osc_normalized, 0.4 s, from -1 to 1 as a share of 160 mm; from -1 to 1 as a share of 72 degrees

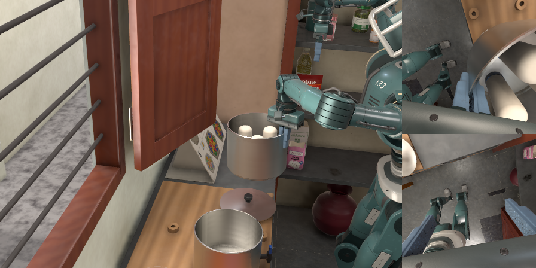R 323 -263 506, 0 0 -100, 0 -100 0, 110. L 398 158 322, -5 3 -100, 89 -45 -5, 3. Base. Camera 373 1594 1092, 18 -86 -47, -97 -22 3

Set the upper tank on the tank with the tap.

[0.000, 0.000, 0.000, 0.000, 0.000, 0.000, -1.00, 0.042, 0.481, 0.005, -0.002, 0.000, 0.202, 0.99, 0.000, 0.000, 0.000]
